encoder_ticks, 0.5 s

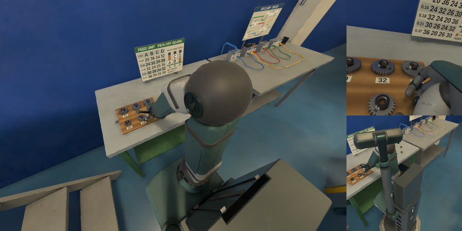R joints -1 -1 146 -10 43, 480 41 896, 25 41 -88, 85 -53 0, 19, tips 17 23 106, 17 71 108, 6 44 74. Torso joints 516. Base. Camera 4 133 1462, 53 -33 -78, -53 -85 0
2038,2033,3711,1932,2532,19,17,23,106,17,71,108,6,44,74,516,0,0,2048

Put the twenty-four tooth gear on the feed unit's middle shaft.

2024,2066,3690,1923,2522,20,17,23,106,17,71,108,6,44,73,516,0,0,2048
